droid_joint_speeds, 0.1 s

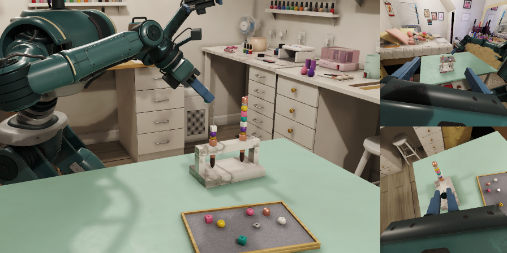R joints 76 73 -62 120 -105 63 26, 503 -263 226, 64 28 -71, 40 -92 0, 16. L joints 48 55 1 94 -51 82 -49, 449 288 421, 27 -96 -10, -94 -24 -22, 110. Torso joints 303. Base. Camera 569 -1219 470, -11 94 -32, 99 11 0

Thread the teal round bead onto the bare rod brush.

[-0.01, -0.15, -0.02, -0.11, -0.09, 0.01, 0.02, 0.89, 0.00, 0.00, 0.01, 0.01, 0.00, 0.00, 0.00, 0.00, 0.000, 0.000, 0.000, 0.00]
